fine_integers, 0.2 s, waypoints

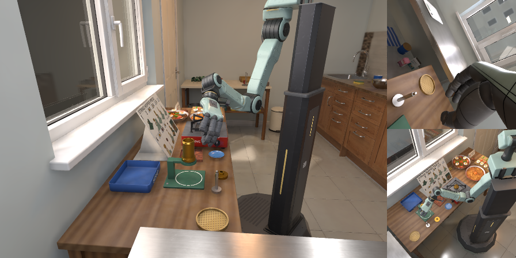R 0 634 210, 6 42 -91, -84 51 18, 30, tips 19 31 148, 31 81 150, 8 79 150, -13 48 80. Base. Camera -546 1249 561, 66 -66 -35, -71 -71 -1
36,63354,20989,-13476,24967,5066,2978,1949,3142,14844,3065,8139,14969,794,7921,14981,-1326,4837,8001,0,0,0

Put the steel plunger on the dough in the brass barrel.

-2609,63016,19436,-12379,26458,5110,2709,1949,3242,14844,3065,8039,14969,794,8021,14981,-1326,4841,7819,6,0,-1
